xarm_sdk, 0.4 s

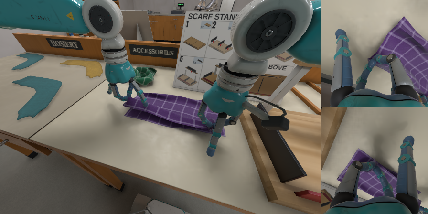R 368 -61 43, 1 -1 -100, 8 100 -1, 0, tips 0 -7 120, 81 0 120, 0 4 118, -76 0 122. L 408 218 46, 0 0 -100, 99 -17 0, 0, tips 0 7 121, 80 0 121, 0 -3 118, -76 0 122. Base. Head 16 43. Camera 156 23 278, 70 20 -68, 28 -96 0
right.set_servo_cartesian([368.4, -60.9, 42.8, -179.5, 0.3, 175.3])
right.set_gripper_position(0)
right.move_thumb(0.0, -7.2, 120.4)
right.move_index(80.8, 0.0, 120.1)
right.move_middle(0.0, 4.5, 118.0)
right.move_ring(-75.6, 0.0, 121.5)
left.set_servo_cartesian([407.9, 217.6, 46.3, -179.8, 0.2, 80.3])
left.set_gripper_position(0)
left.move_thumb(0.0, 7.1, 120.6)
left.move_index(80.0, 0.0, 120.6)
left.move_middle(0.0, -3.5, 118.0)
left.move_ring(-75.5, 0.0, 121.6)
base.move(0.0, 0.0, 0.0)
head.move(16.0, 42.9)

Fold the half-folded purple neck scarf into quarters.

right.set_servo_cartesian([374.4, -59.7, 55.8, -179.5, 0.4, 175.3])
right.move_thumb(0.0, 17.9, 99.3)
right.move_index(85.1, 0.0, 117.0)
right.move_middle(0.0, -26.4, 87.9)
right.move_ring(-75.2, 0.0, 121.7)
left.set_servo_cartesian([410.3, 214.5, 59.8, -179.7, 0.2, 80.2])
left.move_thumb(0.0, -18.5, 98.4)
left.move_index(84.3, 0.0, 117.6)
left.move_middle(0.0, 26.6, 88.4)
left.move_ring(-75.1, 0.0, 121.7)
head.move(15.8, 42.8)
